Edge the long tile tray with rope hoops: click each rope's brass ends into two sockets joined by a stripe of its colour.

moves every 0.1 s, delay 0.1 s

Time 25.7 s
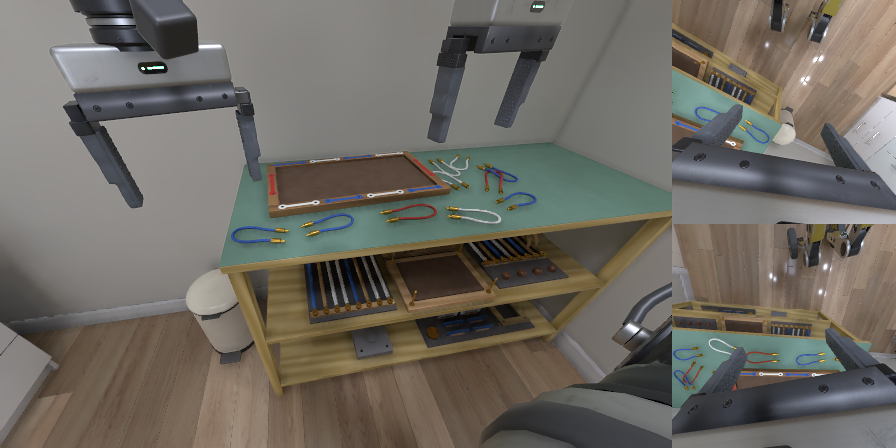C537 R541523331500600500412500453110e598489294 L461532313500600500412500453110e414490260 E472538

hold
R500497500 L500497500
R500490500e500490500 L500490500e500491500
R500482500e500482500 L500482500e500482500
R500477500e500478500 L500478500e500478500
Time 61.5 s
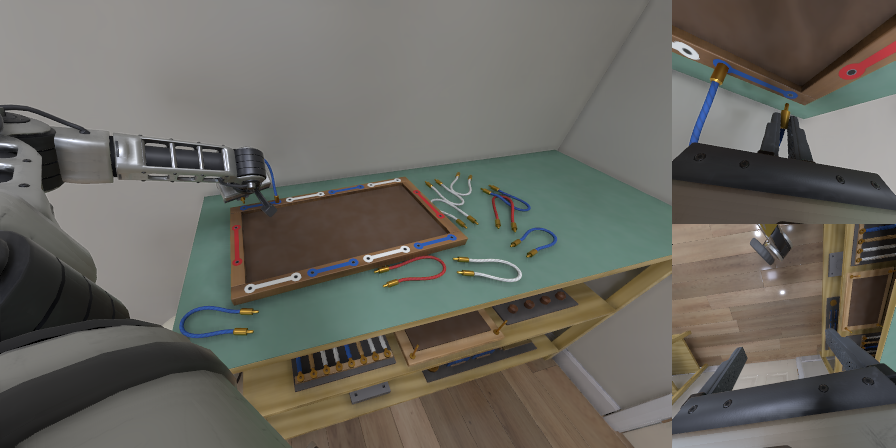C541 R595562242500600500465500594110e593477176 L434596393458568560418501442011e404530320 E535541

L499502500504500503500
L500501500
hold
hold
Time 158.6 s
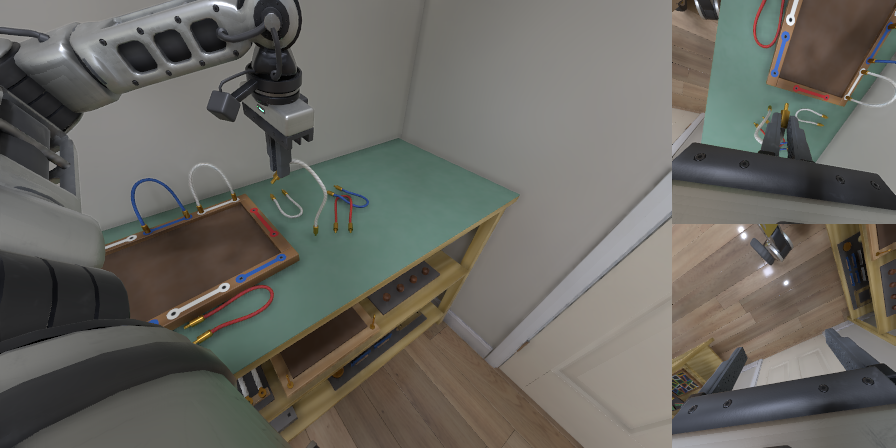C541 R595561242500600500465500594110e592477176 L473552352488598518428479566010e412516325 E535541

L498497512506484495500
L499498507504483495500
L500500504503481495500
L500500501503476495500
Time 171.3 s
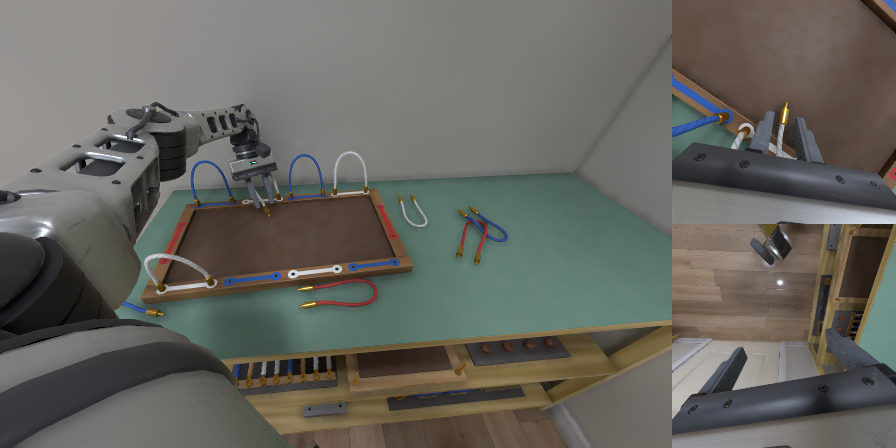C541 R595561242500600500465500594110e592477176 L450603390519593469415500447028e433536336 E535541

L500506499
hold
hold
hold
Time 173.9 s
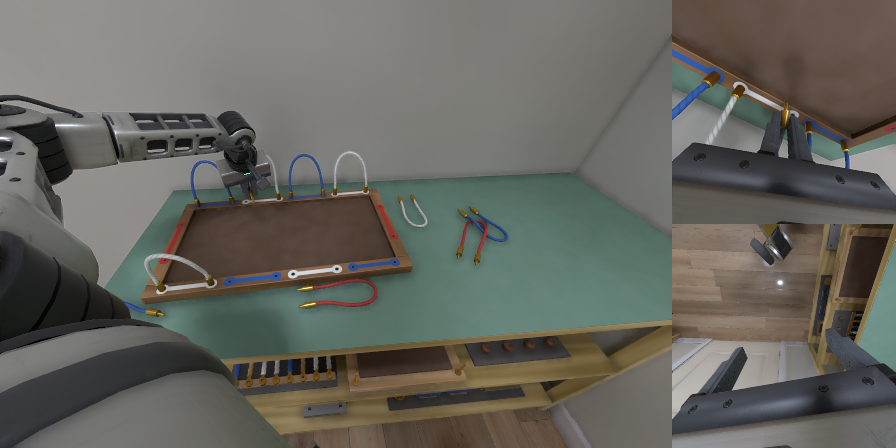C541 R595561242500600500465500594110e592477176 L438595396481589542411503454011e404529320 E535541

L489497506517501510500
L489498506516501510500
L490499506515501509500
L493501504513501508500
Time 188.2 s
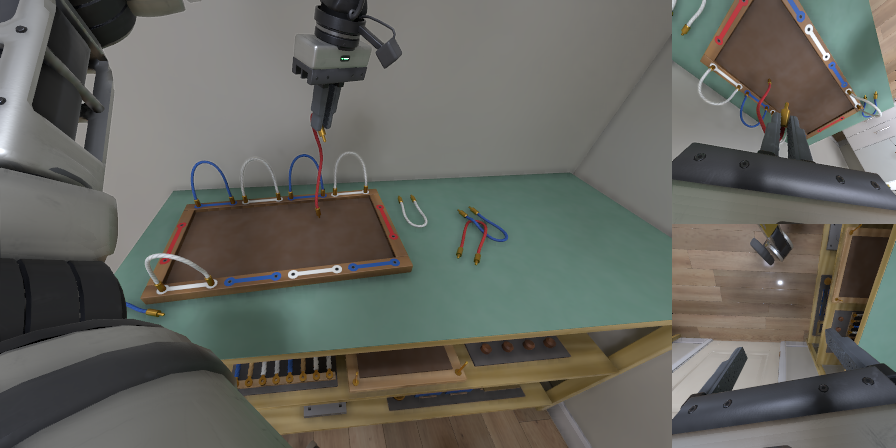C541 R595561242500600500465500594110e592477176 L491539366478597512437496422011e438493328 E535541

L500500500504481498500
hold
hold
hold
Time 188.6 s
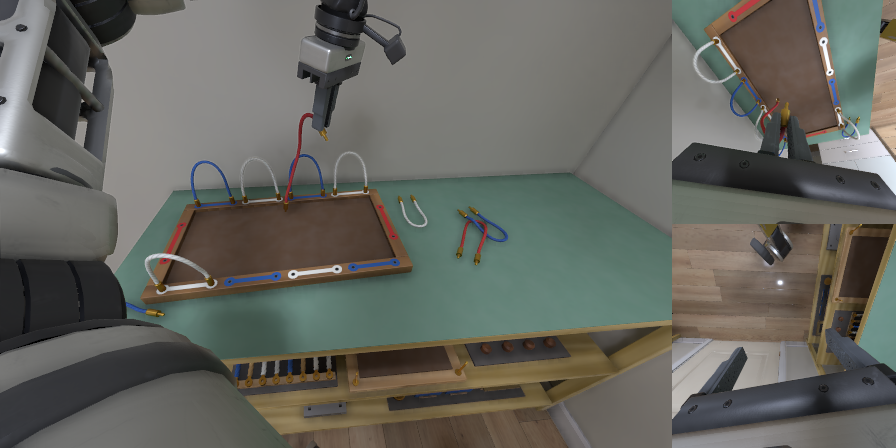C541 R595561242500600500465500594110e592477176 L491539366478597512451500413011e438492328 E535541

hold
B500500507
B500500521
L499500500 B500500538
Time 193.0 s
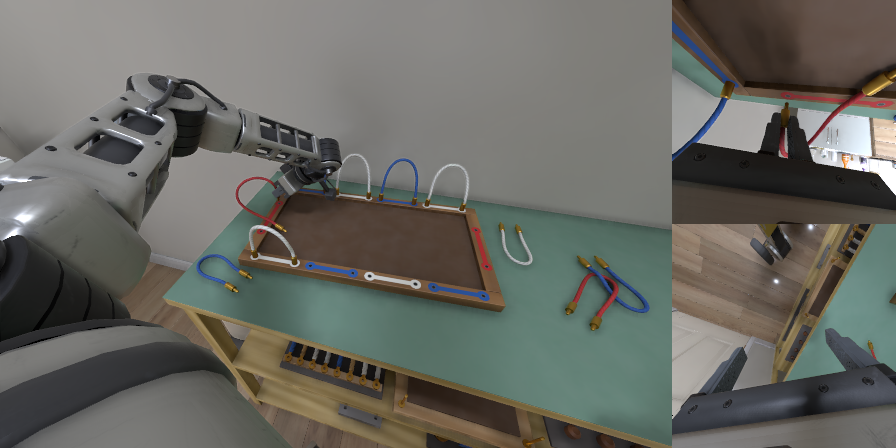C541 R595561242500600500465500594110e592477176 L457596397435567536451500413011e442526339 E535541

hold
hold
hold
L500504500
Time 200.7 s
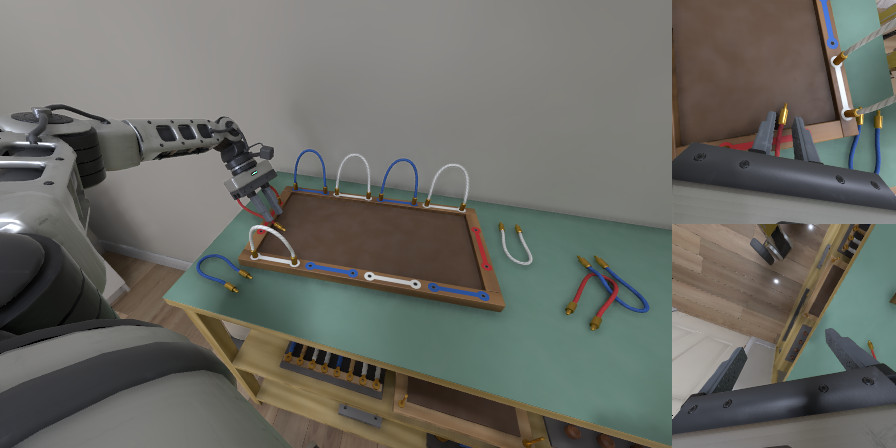C541 R595561242500600500465500594110e592477176 L460601374546583469445500417024e412533326 E535541

L502513498
L501508499
hold
hold
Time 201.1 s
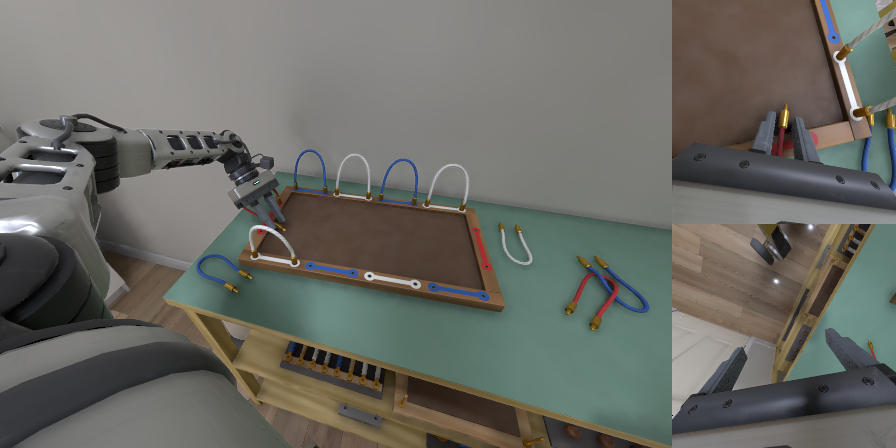C541 R595561242500600500465500594110e592477176 L461605373548582468443500418024e413535327 E535541

hold
L499502500500500500476
hold
hold
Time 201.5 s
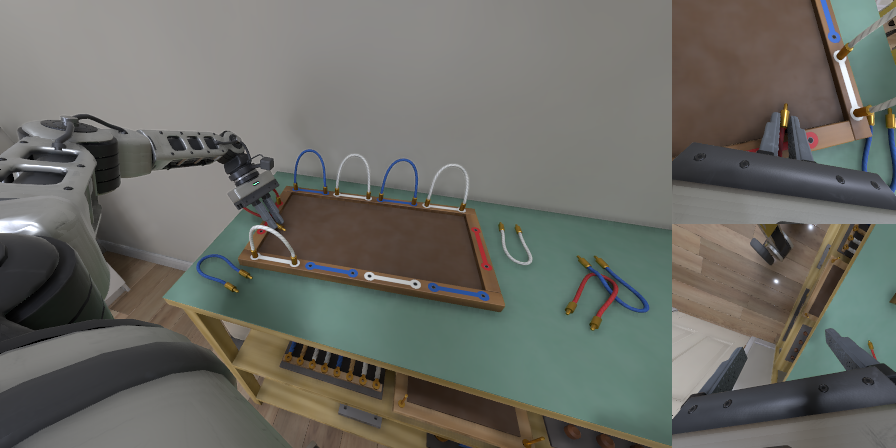C541 R595561242500600500465500594110e592477176 L461605373548581467443500418011e413535327 E535541

hold
hold
hold
hold
L500498500500499503500
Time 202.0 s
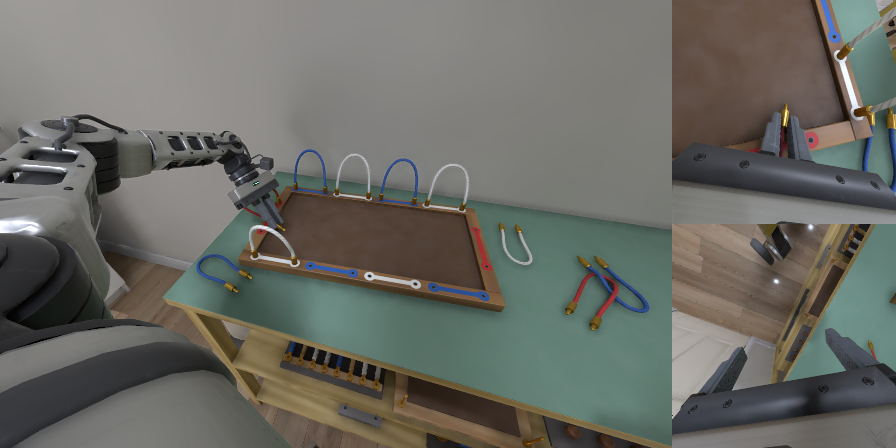C541 R595561242500600500465500594110e592477176 L461605373548581467443501418011e413535327 E535541

L500495500500498505500
L500490500500497509500
L499487499500497513500
L498487499500496516500e500488501
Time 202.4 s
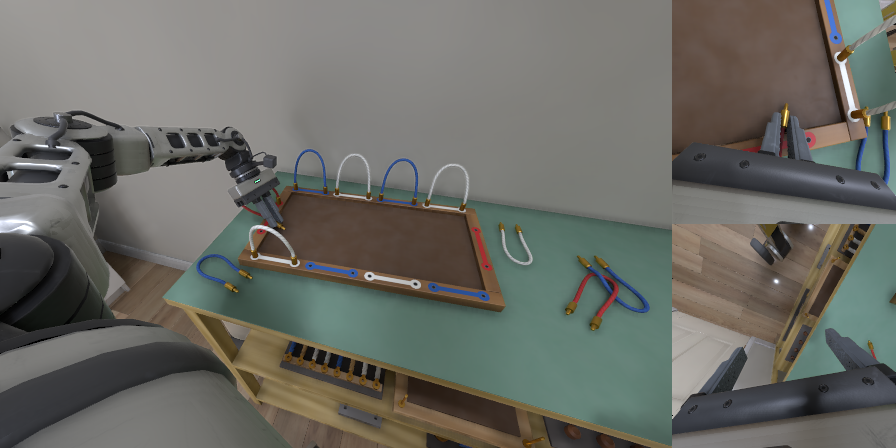C541 R595561242500600500465500594110e592477176 L461603373540586469446495416011e413533327 E535541

L497489499500495517500e502488502
L497492498501494518500
L496496497502494518500
L495497497502494518500
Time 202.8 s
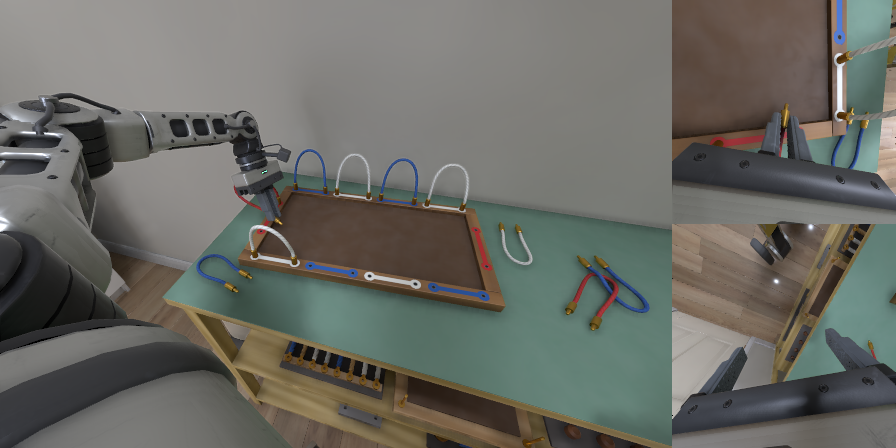C541 R595561242500600500465500594110e592477176 L459598373519594472456483412011e414529327 E535541

L495497497502494518500
L496497497503494518500
L495498497504494518500
L495497497504494518500
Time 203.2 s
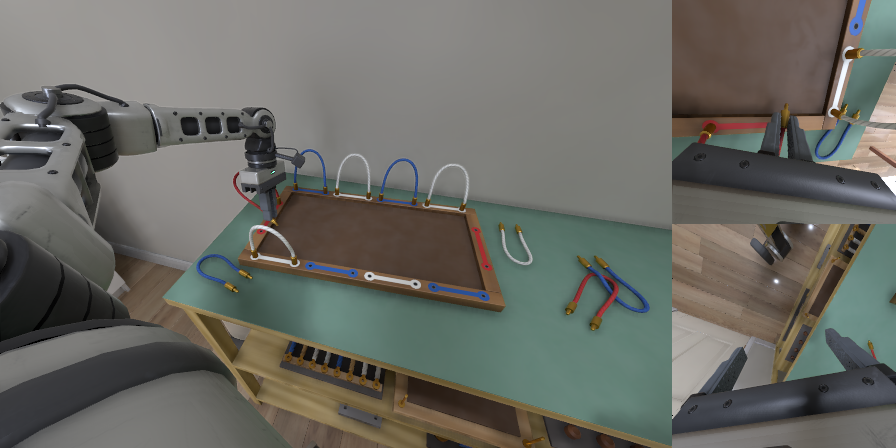C541 R595561242500600500465500594110e592477176 L457597371496597477470477408011e416527329 E535541

L495497497504494518500
L496497497505494518500
L495497497506494517500
L495497497506494517500
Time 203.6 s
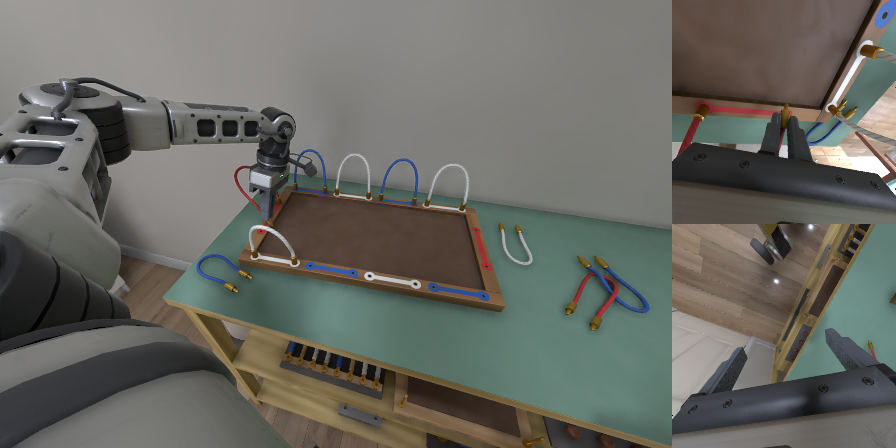C541 R595561242500600500465500594110e592477176 L455596370471594483485478404011e421525332 E535541

L495498497506494517500
L496498497506494517500
L495498497507495517500e517496507
L495498498508495517500
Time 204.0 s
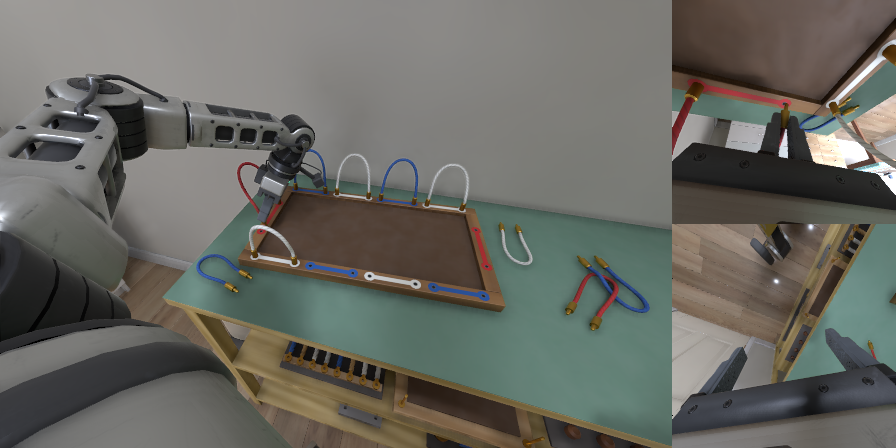C541 R595561242500600500465500594110e592477176 L453595369450586488498485401011e427524334 E535541

L496499498508495516500
L497501498507496514500
L498503498505497512500
L499503499504498508500
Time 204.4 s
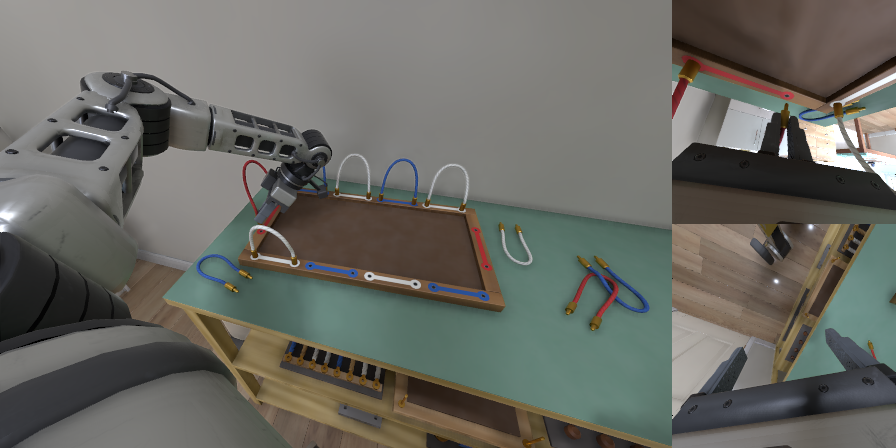C541 R595561242500600500465500594110e592477176 L451595368432573493507496400011e434525337 E535541

L500503500503499505500
hold
hold
hold
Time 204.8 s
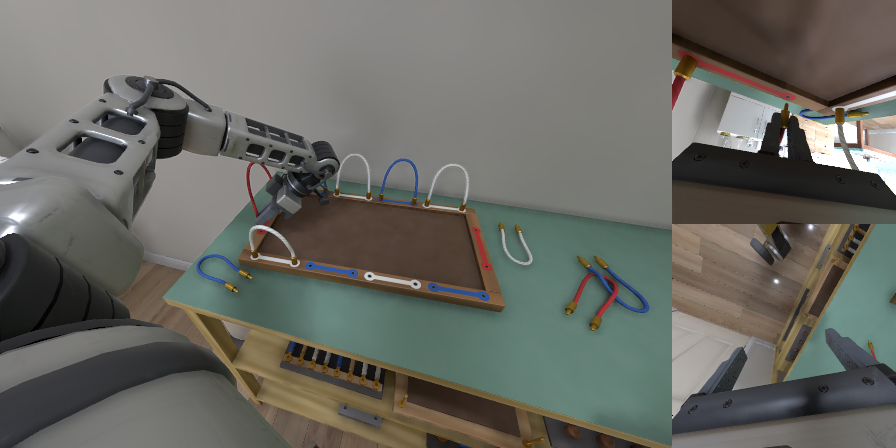C541 R595561242500600500465500594110e592477176 L451596368428569494509500400011e436526337 E535541

L500504500
L499508500
L499510500
L500509500
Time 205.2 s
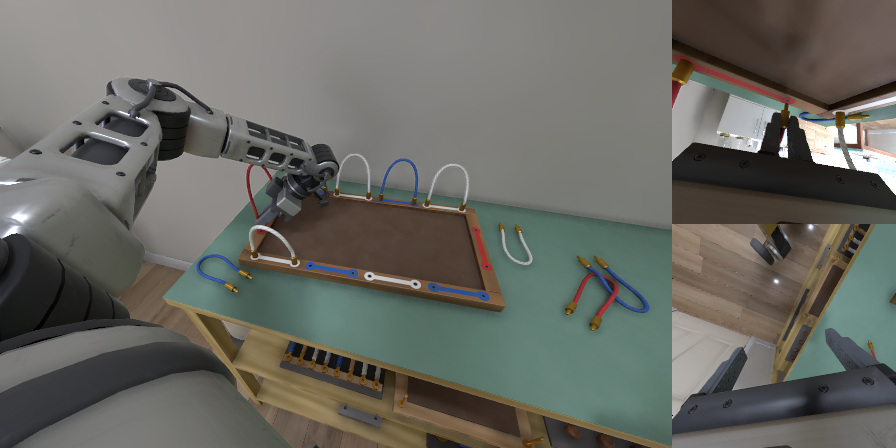C541 R595561242500600500465500594110e592477176 L451599368428569494509500400011e436527337 E535541

L500509500
L500508500500500499500
L500506500
hold
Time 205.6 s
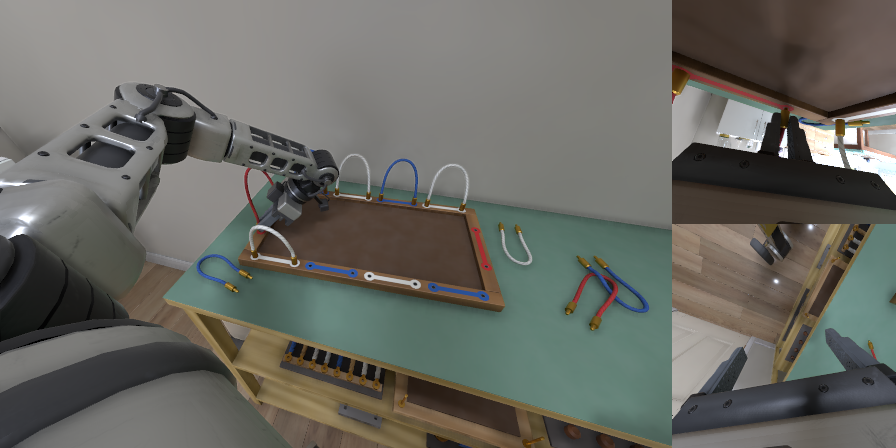C541 R595561242500600500465500594110e592477176 L451601368428569494509500400011e437528338 E535541

hold
L499509499499500498500
L498513498499500497500
L498512498499500497500
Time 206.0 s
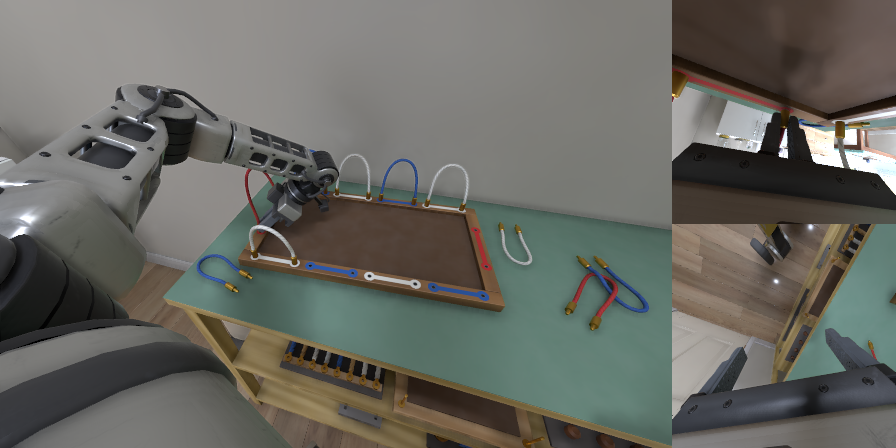C541 R595561242500600500465500594110e592477176 L451602368428569494509500400011e437529338 E535541

hold
hold
hold
L499504499499500499500
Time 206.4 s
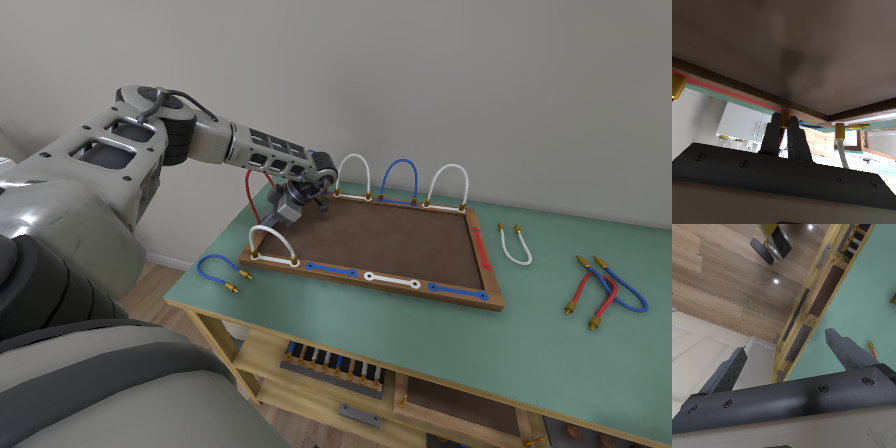C541 R595561242500600500465500594110e592477177 L451602368428570494509500400011e437529338 E535541

L500499500500500501500
L500498500
hold
hold
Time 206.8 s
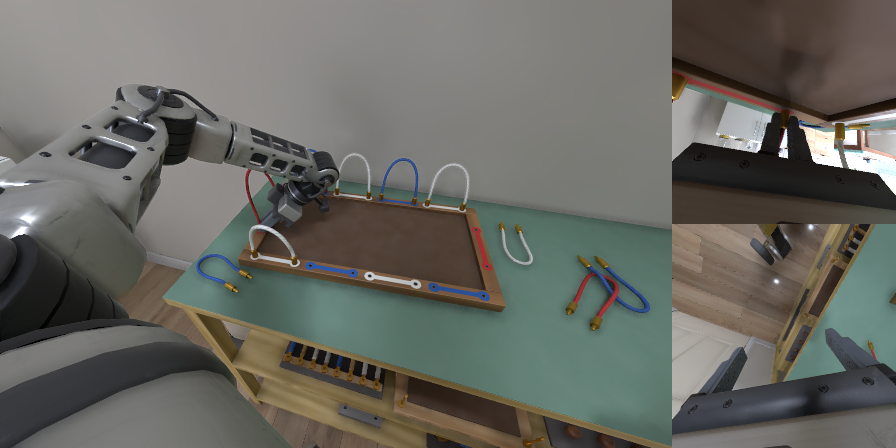C541 R595561242500600500465500594110e592477176 L451602368428569494509500400011e437528338 E535541

L500499500500500500517
L499500500
hold
L500501500
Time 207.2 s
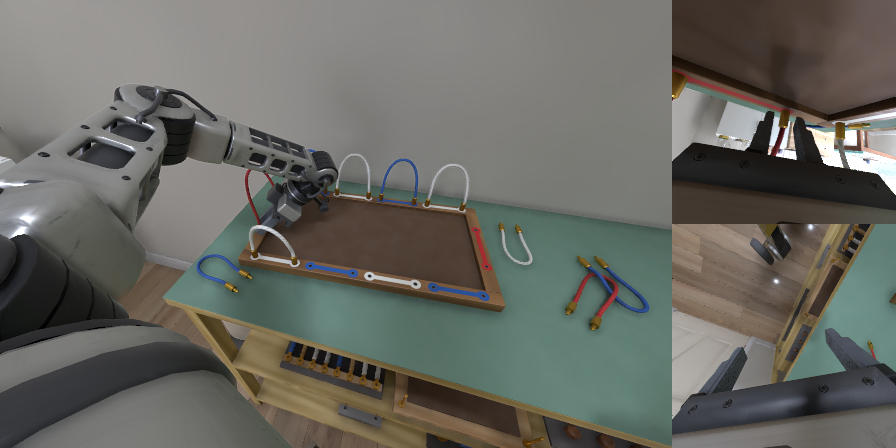C541 R595561242500600500465500594110e592477176 L451602368428569494509500400028e437528338 E535541

hold
hold
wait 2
L503497500
L506494501
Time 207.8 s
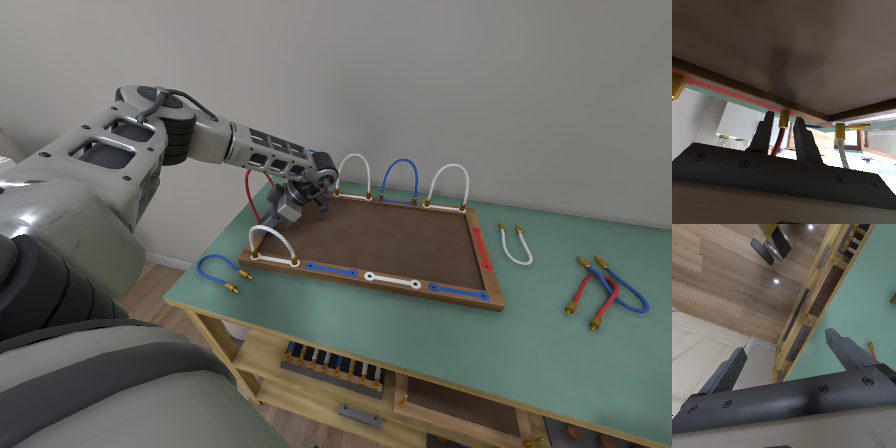C541 R595561242500600500465500594110e592477176 L451601368428569494509500400028e437528338 E535541

L512490501499500499500
L516487501498500498500
L520485502496501495500
L522484502494502491500
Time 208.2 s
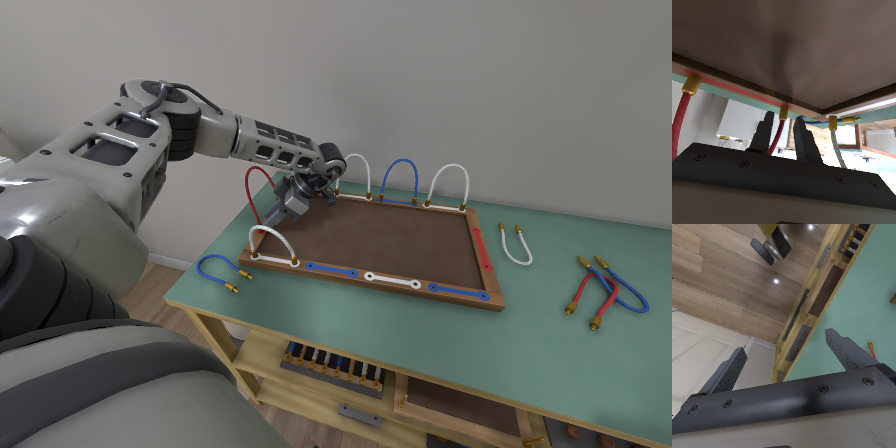C541 R595561242500600500465500594110e592477176 L458596368431572492508497400028e440527338 E535541

L522485502492502488500
L522488502490502486500
L523489502489503484500
L522488501489504484500
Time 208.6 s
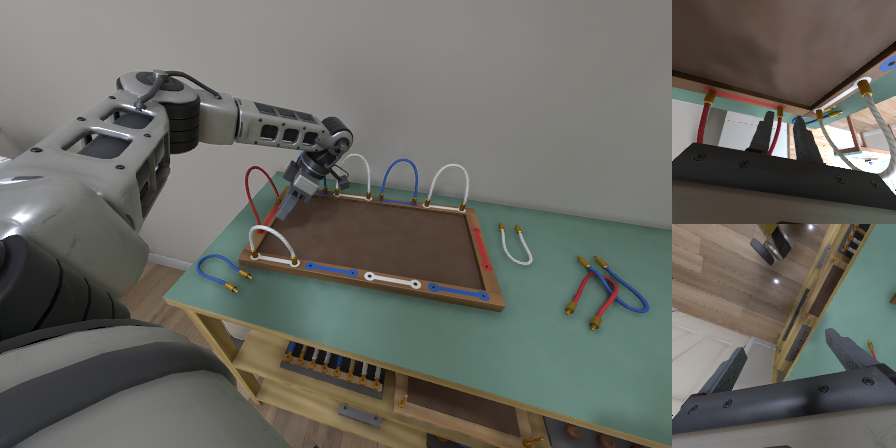C541 R595561242500600500465500594110e592477176 L468590369446583484502482402028e441524338 E535541

L518488499490505484500
L515488496491506485500
L511487493491507485500
L509486491491508485500
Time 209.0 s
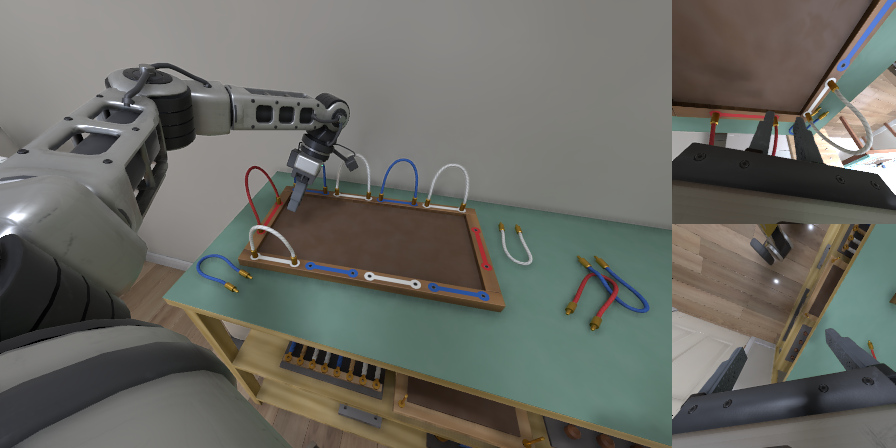C541 R595561242500600500465500594110e592477176 L475585368464590475487469406028e438523338 E535541

L507486490491508485500
L507486490491508485500
L506486490492508484500
L506486489493509484500e487496496
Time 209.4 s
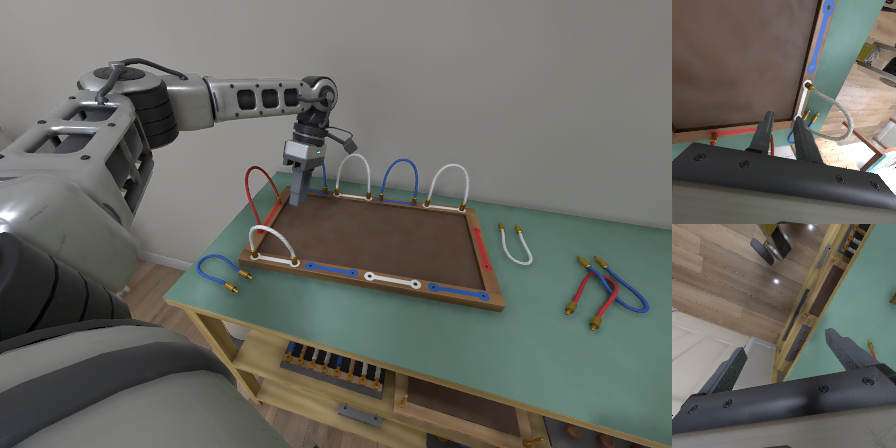C541 R595561242500600500465500594110e592477176 L478579363482593467468463413028e432523336 E535541

L507486489493509484500
L507486489493508484500
L506486490494508484500
L506486490495509484500
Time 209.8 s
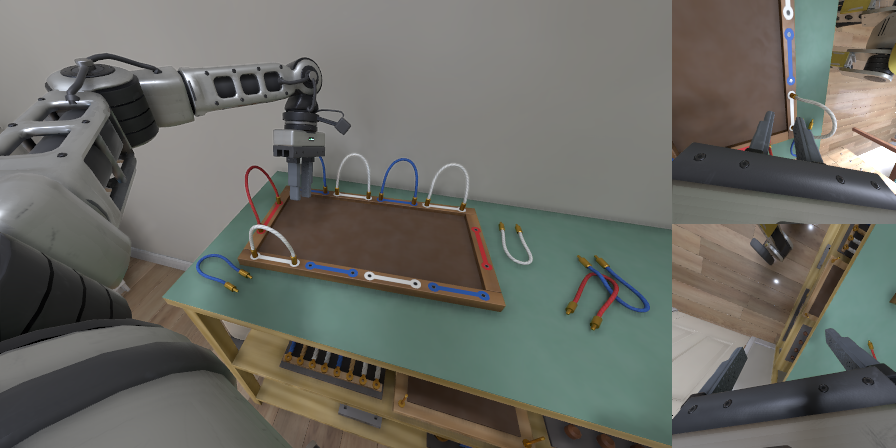C541 R595561242500600500465500594110e592477176 L480572359500591459448465422028e426522334 E535541

L507487489495509483500
L507489489495508483500
L506492490496508483500
L506495490497508483500
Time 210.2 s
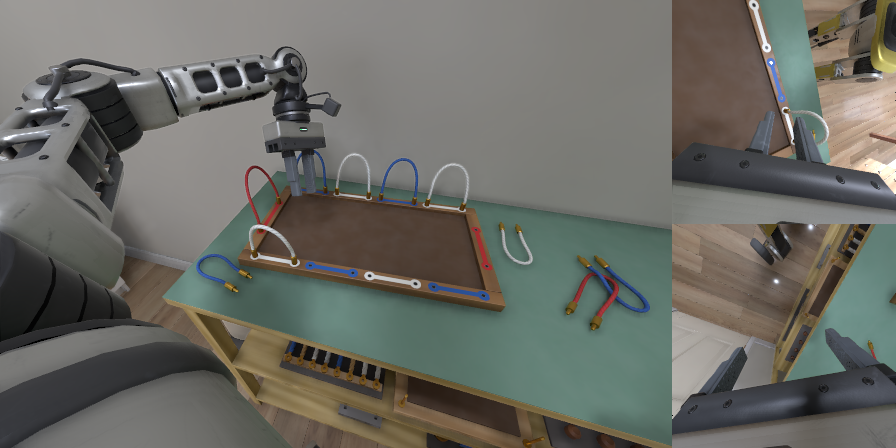C541 R595561242500600500465500594110e592477176 L483567354517586452431476432028e421523332 E535541

L507498489497507483500
L507499489497507483500
L506500491498506484500
L505500493499505486500
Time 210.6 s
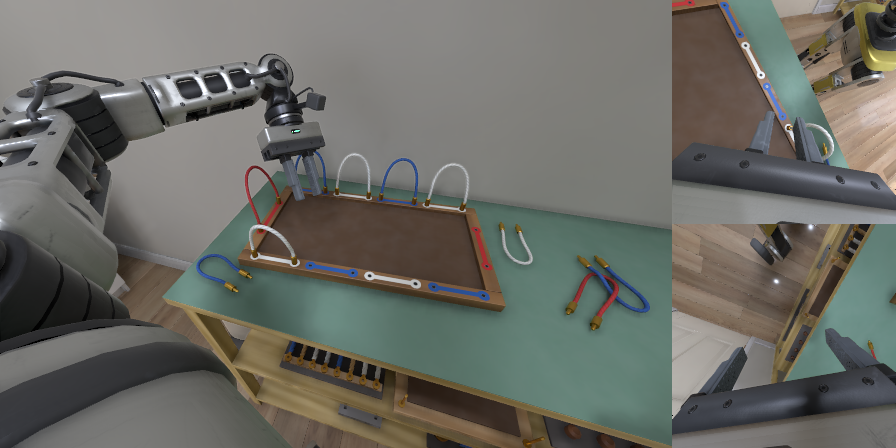C541 R595561242500600500465500594110e592477176 L486567350532578447420492440028e416526329 E535541

L503500495499504490500
L502500496499502494500
L501500498
hold
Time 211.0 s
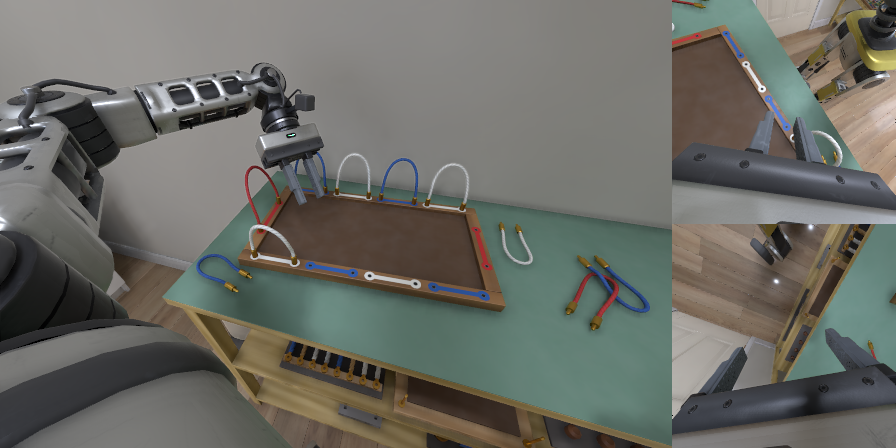C541 R595561242500600500465500594110e592477176 L487567348538574445418500443028e415527328 E535541

hold
B500500503
B500500514
B500500530
L498500501 B500500546
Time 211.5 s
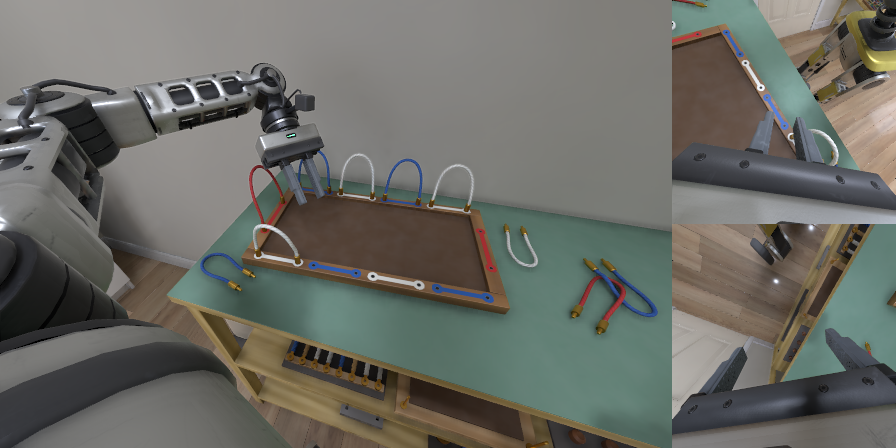C541 R595561242500600500465500594110e592477176 L487567348538574445418500443028e414527328 E535541

R499500501 B500500558
L499500500 B500500566
R500500501 B500500570
B500500571
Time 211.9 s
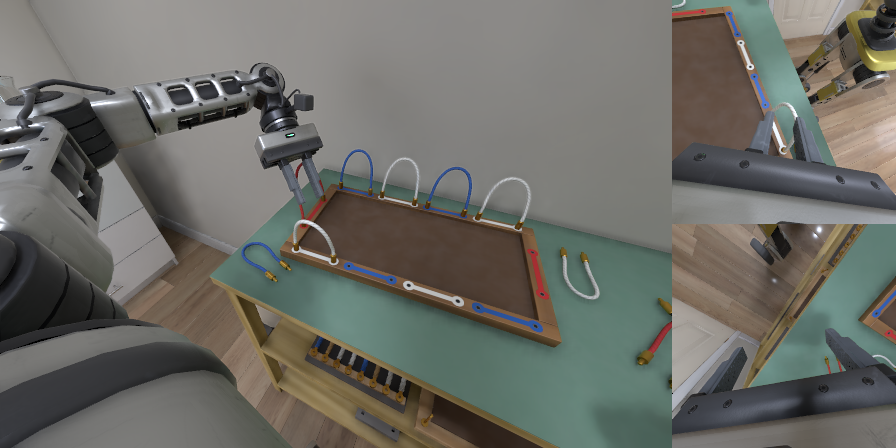C541 R595561242500600500465500594110e592477176 L487567348538574445418500443028e414527328 E535541

B500500567
B500500559
B500500548
R500500499 B500500534
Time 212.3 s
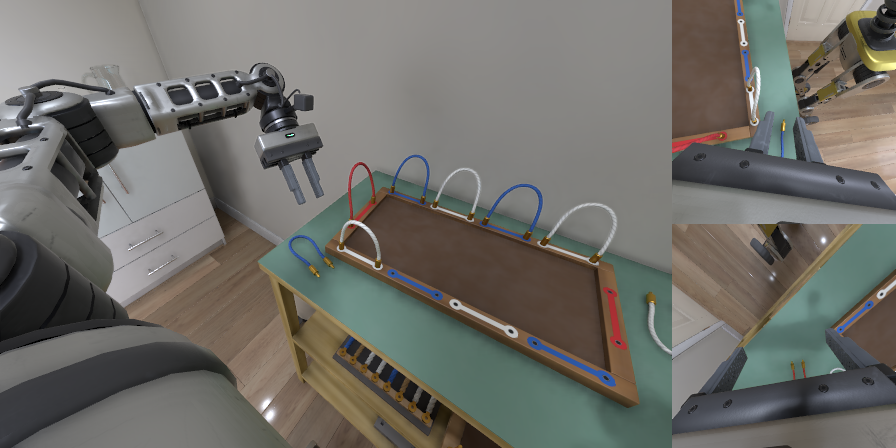C541 R595561242500600500465500594110e592476175 L487567348538574445418500443028e416527329 E535541

B500500519
L501500500
R501500499 L502500500
hold
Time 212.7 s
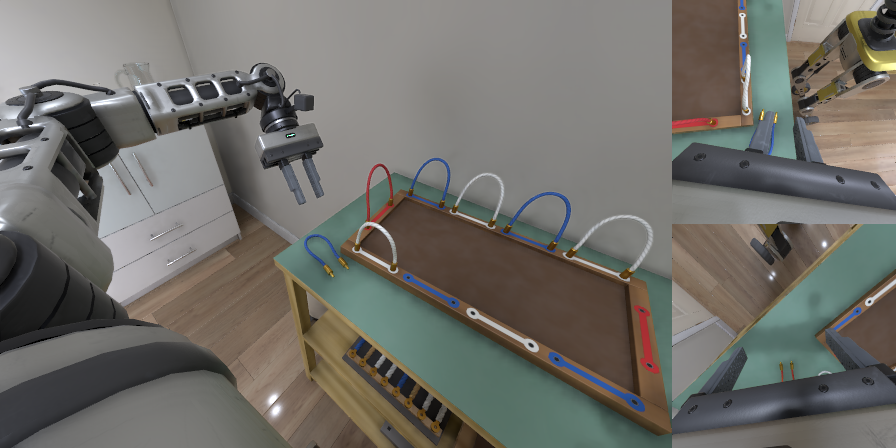C541 R595561242500600500465500594110e592477176 L487567348538574445418500443028e415527328 E535541

L500500500
hold
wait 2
L501506499
L502514498
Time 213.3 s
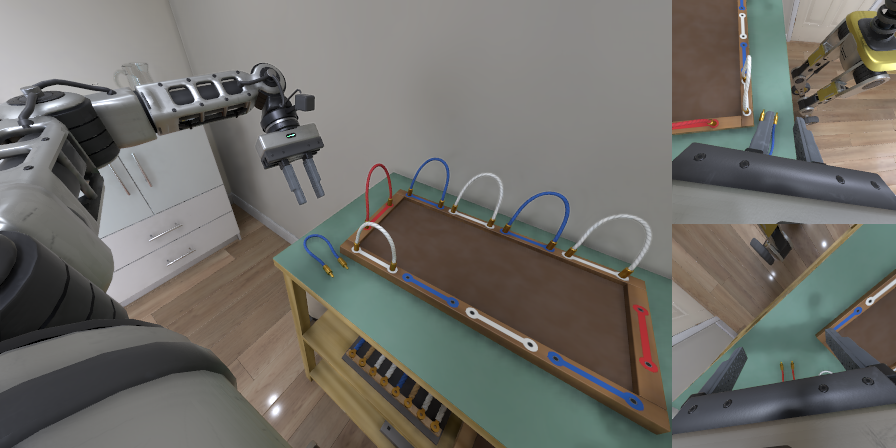C541 R595561242500600500465500594110e592477176 L487567348538574445418500443028e415528328 E535541

L503526496
L504535495500501500500
L505540494
L506542493
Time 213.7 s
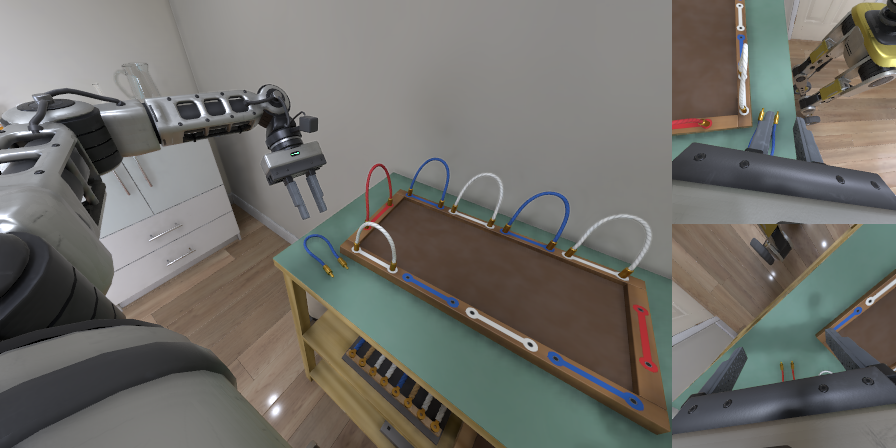C541 R595561242500600500465500594110e592477176 L489579346537574444417500444028e415531329 E535541

L506542493
L506542494500501500500
L505540494
L505536494e509509504
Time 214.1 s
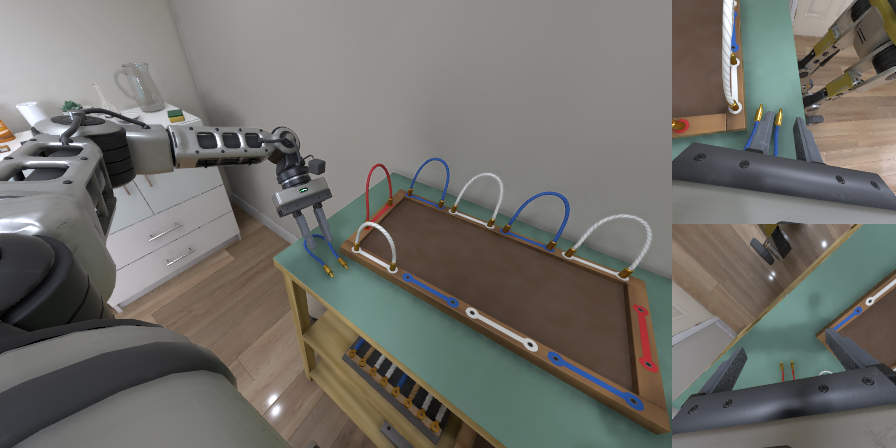C541 R595561242500600500465500594110e592477176 L491597343537574444417500445028e419537330 E535541

L504528496501500500500e507506503
L503520497e505505502
L501512498
L501506499
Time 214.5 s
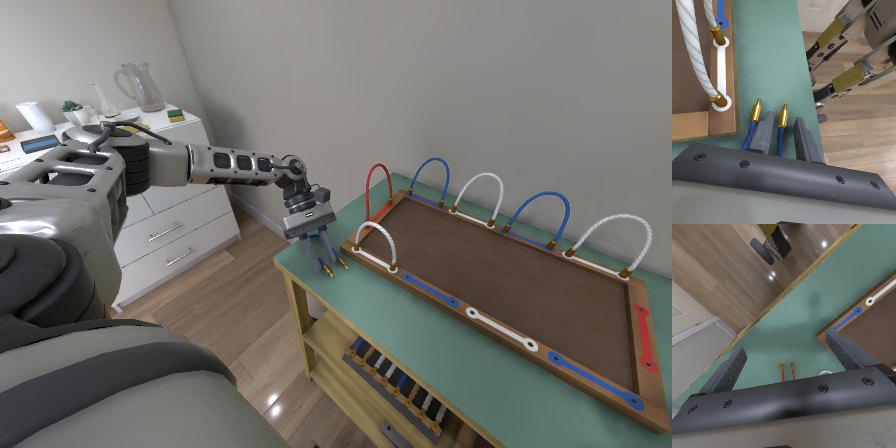C541 R595561242500600500465500594110e592477176 L493608342537574444416500445028e421539331 E535541

hold
L500501500
hold
hold
L500499500500500500472
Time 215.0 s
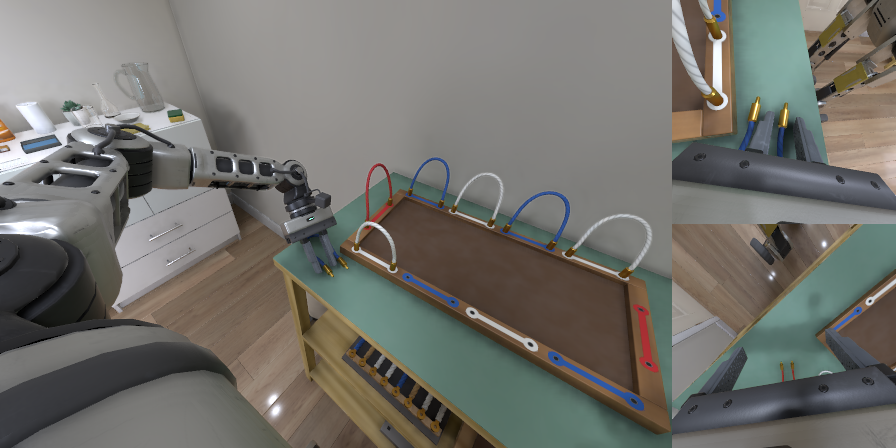C541 R595561242500600500465500594110e592477176 L493609341537574444417500445028e421539331 E535541

hold
hold
hold
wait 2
L500498500
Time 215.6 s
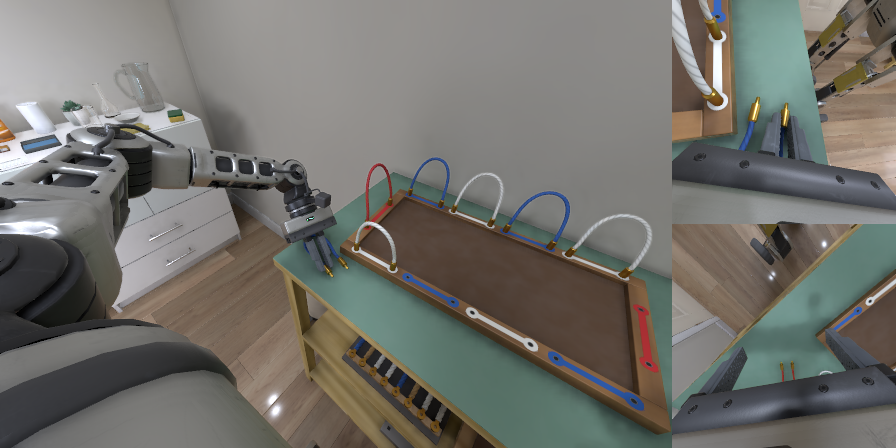C541 R595561242500600500465500594110e592477176 L493609341537574444417500445011e421539331 E535541

L500494500
L500488500
L500482500
L500474500501500501500
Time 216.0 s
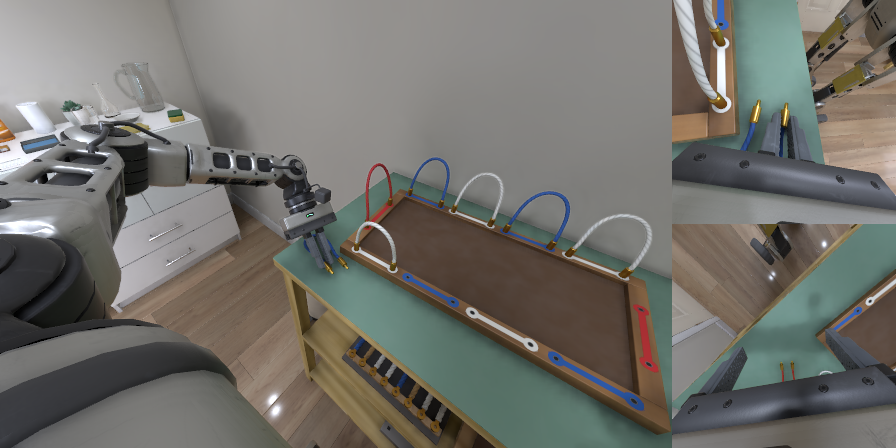C541 R595561242500600500465500594110e592477176 L493606341537575444417500445011e420538331 E535541

L500467500502499503500
L500460499504499504500
L500454500505499504500
L500450500506498506500
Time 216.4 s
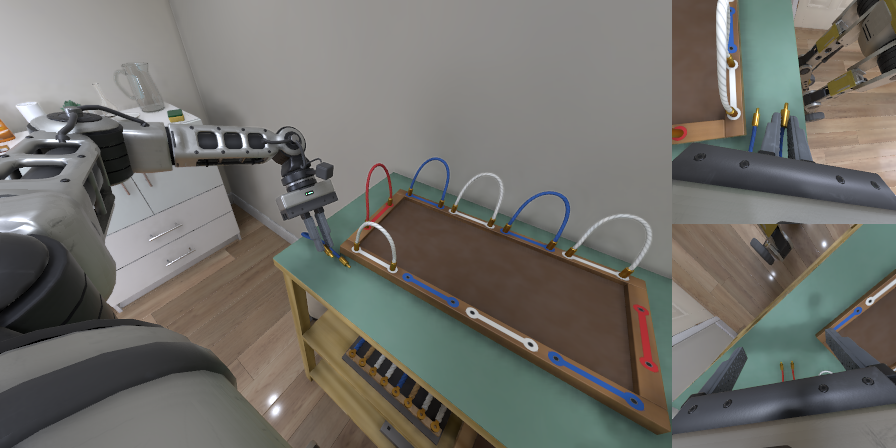C541 R595561242500600500465500594110e592477176 L493588341534579449417499444011e416532329 E535541

L500448500506498507500e498482498
L500446500507498507500e501481500
L500446500508497507500e503482501
L500446500509497508500e506481502
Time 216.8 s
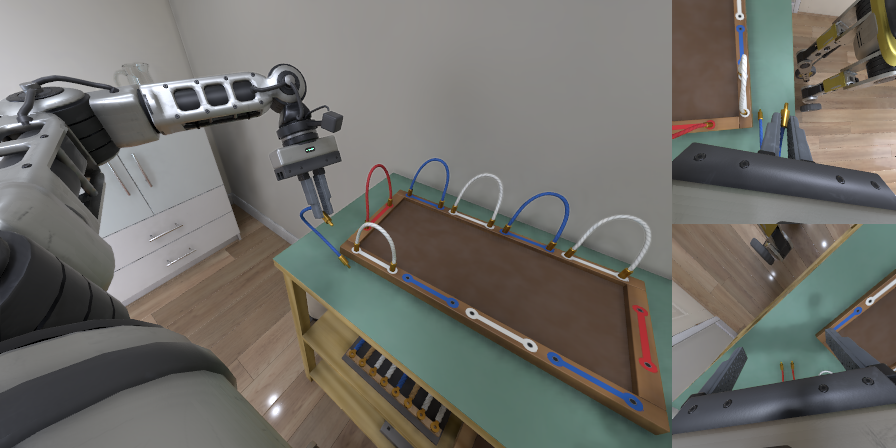C541 R595561242500600500465500594110e592477176 L493565342527588460420497440011e415524329 E535541

L501446499508498508500
L501447500508497507500
L500449501508496507500
L498453502507495507500
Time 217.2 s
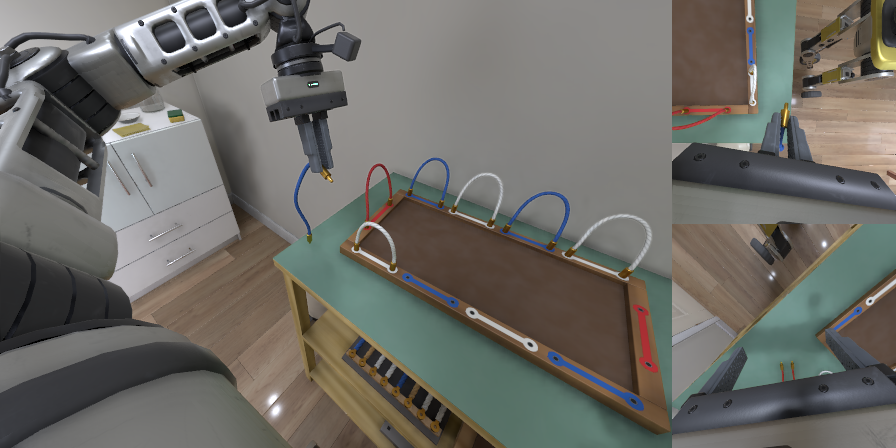C541 R595561242500600500465500594110e592477176 L493542342518594473424496436011e421515330 E535541

L497459503505493506500
L497466505503490506500
L495473507502488506500e507480497
L494480509501486505500e503481495
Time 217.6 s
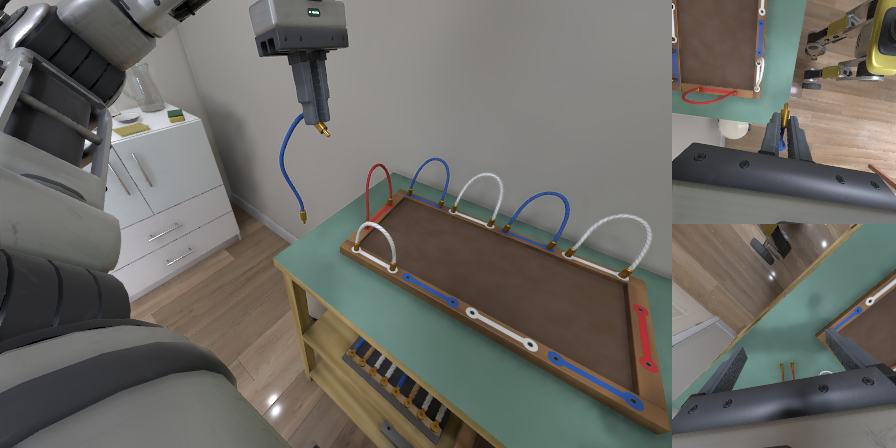C541 R595561242500600500465500594110e592477176 L492528343513597479432494427011e425510331 E535541

L493486509499484504500e500484494
L493491509498485503500e498488494
L494494509499486503500e498489495
L495496508499489502500e499492496
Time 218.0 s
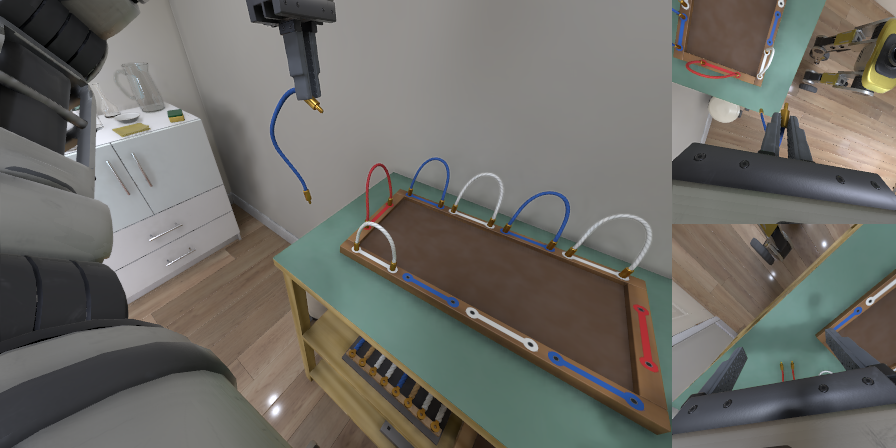C541 R595561242500600500465500594110e592477176 L488522348512597481453489413011e425501328 E535541

L496497506499491502500e499494497
L497498504499494501500e499497498
L498498502500497501500
hold
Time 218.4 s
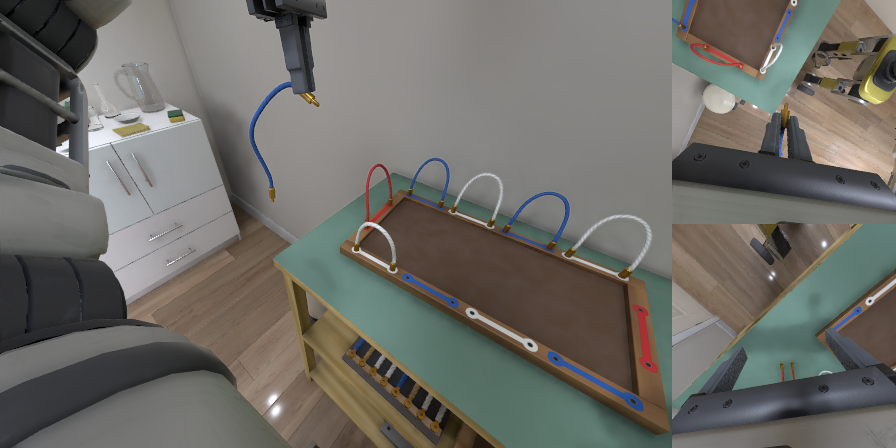C541 R595561242500600500465500594110e592477176 L487521349512597481462487409011e425500327 E535541

L500500500500499500500
hold
L500500500
hold
